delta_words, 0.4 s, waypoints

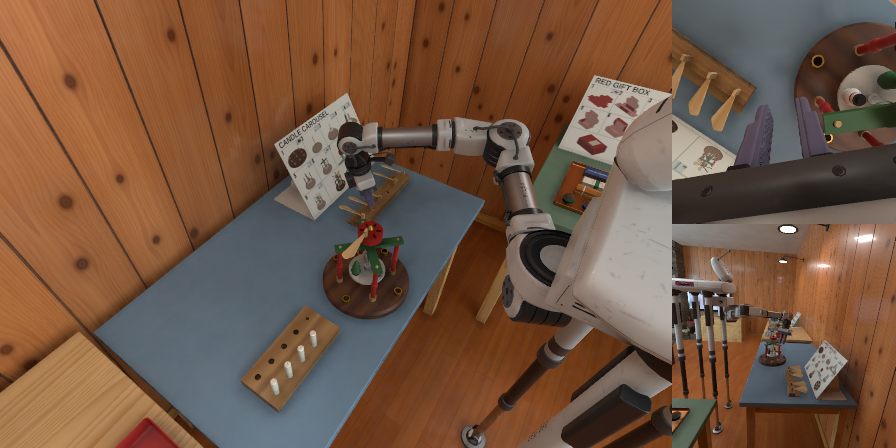R 101 768 848, 27 96 7, 22 1 -98, 24. Base. Camera 990, 0 72 70, 100 0 0

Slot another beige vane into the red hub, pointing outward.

R left 1 down 29 away 38 ccw 45 tipleft 1 B500500500
